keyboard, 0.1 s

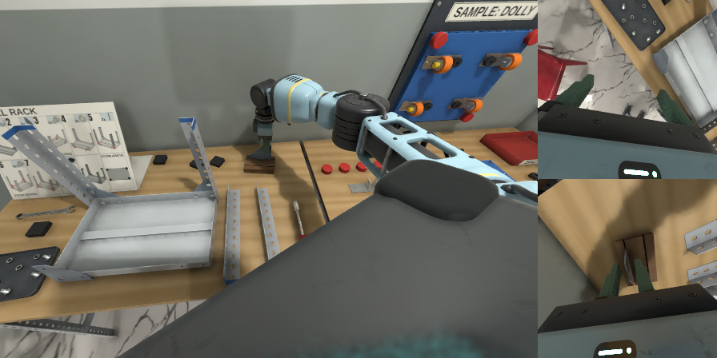R -8 489 591, 1 100 -1, -7 -1 -100, 26. L -536 333 -11, -25 94 24, 69 -1 73, 110. Base. Head -32 49. Camera 575, 0 75 66, 100 0 0

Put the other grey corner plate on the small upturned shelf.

R> x26
